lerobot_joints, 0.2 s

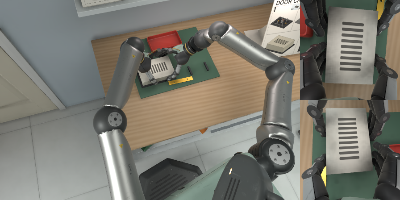R joints 86 54 -77 92 -69 16 142, 617 -206 44, 20 54 -82, 97 -20 11, 108, tips 0 -64 145, 23 62 146, 0 62 146, -23 63 147. L joints 103 -7 -108 45 -64 41 141, 632 -136 37, -10 -42 -90, -98 21 1, 110, tips 0 64 145, 23 -63 146, 0 -63 146, -23 -63 146. Torso joints 526. Base. Camera 215 187 967, 29 -24 -93, -50 -86 7
{"right_j1.pos": 86.4, "right_j2.pos": 54.3, "right_j3.pos": -76.8, "right_j4.pos": 92.3, "right_j5.pos": -69.4, "right_j6.pos": 16.0, "right_j7.pos": 141.7, "right_grip.pos": 86, "right_thumb_x.pos": 0.0, "right_thumb_y.pos": -63.8, "right_thumb_z.pos": 145.1, "right_index_x.pos": 23.0, "right_index_y.pos": 62.1, "right_index_z.pos": 146.3, "right_middle_x.pos": 0.0, "right_middle_y.pos": 62.1, "right_middle_z.pos": 146.3, "right_ring_x.pos": -23.0, "right_ring_y.pos": 63.2, "right_ring_z.pos": 147.0, "left_j1.pos": 102.7, "left_j2.pos": -7.4, "left_j3.pos": -108.3, "left_j4.pos": 44.7, "left_j5.pos": -63.8, "left_j6.pos": 41.5, "left_j7.pos": 140.6, "left_grip.pos": 87, "left_thumb_x.pos": 0.0, "left_thumb_y.pos": 64.5, "left_thumb_z.pos": 145.2, "left_index_x.pos": 23.0, "left_index_y.pos": -63.1, "left_index_z.pos": 146.5, "left_middle_x.pos": 0.0, "left_middle_y.pos": -63.1, "left_middle_z.pos": 146.5, "left_ring_x.pos": -23.0, "left_ring_y.pos": -63.2, "left_ring_z.pos": 146.4, "t1.pos": 526.5, "forward.pos": 0.0, "left.pos": 0.0, "turn_left.pos": 0.0}

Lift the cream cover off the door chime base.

{"right_j1.pos": 85.5, "right_j2.pos": 54.4, "right_j3.pos": -77.0, "right_j4.pos": 92.3, "right_j5.pos": -68.7, "right_j6.pos": 15.6, "right_j7.pos": 141.3, "right_grip.pos": 83, "right_thumb_x.pos": 0.0, "right_thumb_y.pos": -64.8, "right_thumb_z.pos": 145.1, "right_index_x.pos": 23.0, "right_index_y.pos": 61.1, "right_index_z.pos": 147.3, "right_middle_x.pos": 0.0, "right_middle_y.pos": 61.1, "right_middle_z.pos": 147.3, "right_ring_x.pos": -23.0, "right_ring_y.pos": 61.4, "right_ring_z.pos": 147.0, "left_j1.pos": 102.6, "left_j2.pos": -7.5, "left_j3.pos": -108.3, "left_j4.pos": 44.6, "left_j5.pos": -63.8, "left_j6.pos": 41.6, "left_j7.pos": 140.6, "left_grip.pos": 81, "left_thumb_x.pos": 0.0, "left_thumb_y.pos": 61.3, "left_thumb_z.pos": 145.1, "left_index_x.pos": 23.0, "left_index_y.pos": -58.1, "left_index_z.pos": 146.5, "left_middle_x.pos": 0.0, "left_middle_y.pos": -58.1, "left_middle_z.pos": 146.5, "left_ring_x.pos": -23.0, "left_ring_y.pos": -58.2, "left_ring_z.pos": 146.4, "t1.pos": 526.4, "forward.pos": 0.0, "left.pos": 0.1, "turn_left.pos": 0.0}
